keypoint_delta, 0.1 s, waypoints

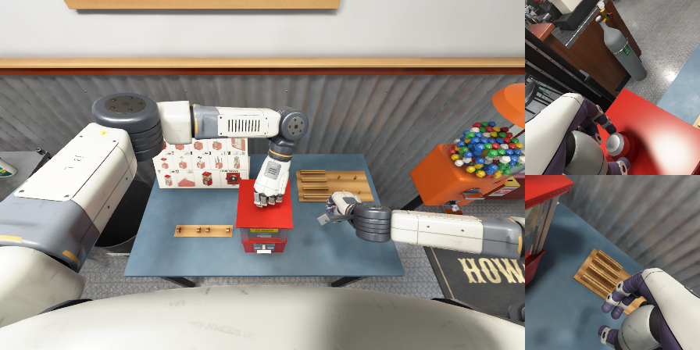R 229 642 279, -1 100 0, 0 0 100, 15, tips 15 32 124, 23 62 126, 6 62 126, -10 40 66, -21 39 60. L 7 538 289, 0 100 0, 40 0 92, 20, tips 16 -22 124, 15 -72 125, 6 -44 73, -10 -41 64, -21 -39 59. Base. Head 0 56. Camera 864, 0 83 56, 100 0 0

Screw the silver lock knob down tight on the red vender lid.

R498500499501500506501500497t500501500i500500500m500499500r500500500l500500500 L499501501480500498518500500t500500500i500500500m500500500r500500502l501500499 B500500500 E500500
